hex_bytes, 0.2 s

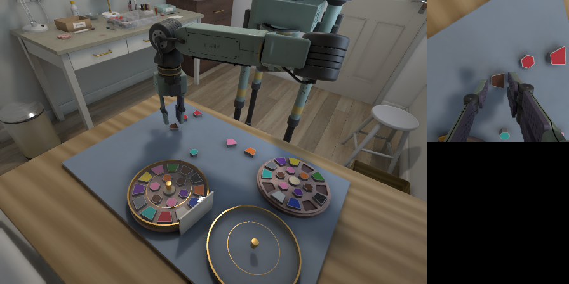R -103 418 590, 0 100 0, 90 0 44, 32. Base. Camera 1257, 4 66 75, 100 -7 0

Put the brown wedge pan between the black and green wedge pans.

8298018297FB7F8800BBB800800800
